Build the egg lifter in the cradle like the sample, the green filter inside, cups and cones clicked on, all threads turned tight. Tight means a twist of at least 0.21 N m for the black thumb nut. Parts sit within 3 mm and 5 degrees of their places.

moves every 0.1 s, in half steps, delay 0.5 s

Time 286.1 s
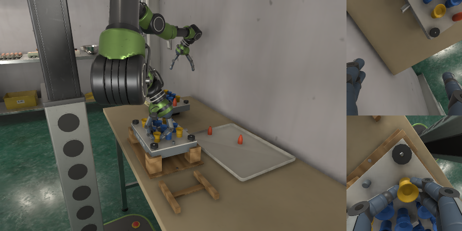C523 R486605447489599502402489517011t500488642i512518646m488514645e473530364 L515574631500600500402500518126t500575645i512426647m488426647e473506567

Rt500528484i500471487m500477489
Rt500530483i500470486m500475488
Rt500533479i500467484m500472486
R498496498t500518491i500482493m500485494
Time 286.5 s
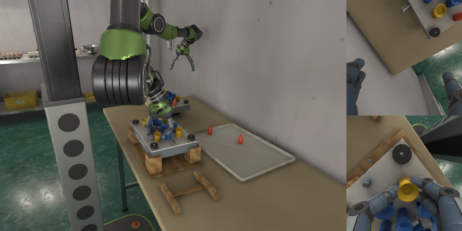C523 R486604447489599501402489517012t500487643i512518647m488514646e474530364 L515575632499600500402499518126t500575645i512426647m488426647e473506567

R498498498t500500499i500499500m500499500
R498500498t500499500i500501500m500501500
Rt500498500i500503500m500503500
Rt500498500i500504500m500504500
Rt500492501i500507500m500509500
R498486498t500489501i500507499m500511500
R498460498t500491501i500504499m500508500
R511434504t500495501m500504500
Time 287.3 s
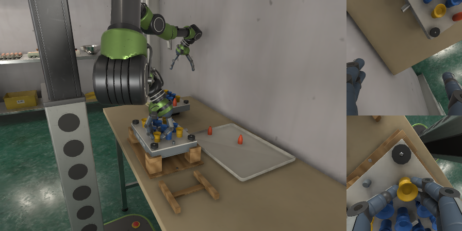C523 R486604447490599502402490517017t500484644i512520647m488516646e474529364 L515574632500600500402499518126t500575645i512426647m488426647e473506567

R536416515500498500500
R572422529m500499500
R610444544
R640468556500496498500
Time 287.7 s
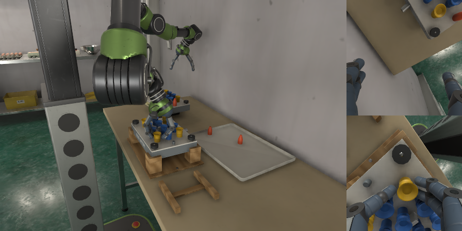C523 R486602447490599502402490517035t500475644i512527646m488526646e474529364 L515574632499600500402499518126t500575645i512426647m488426647e473506567

R662484562
R671490564499496496500
R673494564499496496500
R673498564501496496500
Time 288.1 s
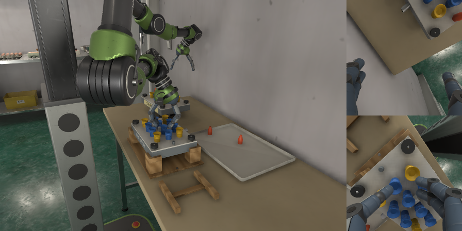C523 R498590452489599502402489516037t500473645i512527646m488526646e462532370 L515574631500600500402499518126t500575645i512426647m488426647e473506567

R671502564501496496500
R669510565501496496500
R667520565501496496500
R663536566501496496500
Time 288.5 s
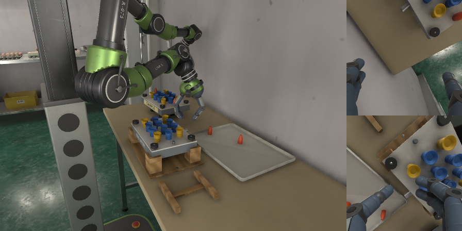C523 R525588463490599501401490514036t500473645i512527646m488526646e458541395 L515575632500600500402500518126t500575645i512426647m488426647e473506567

R657556563501496496500
R640582558501496496500
R613606549
R581616535
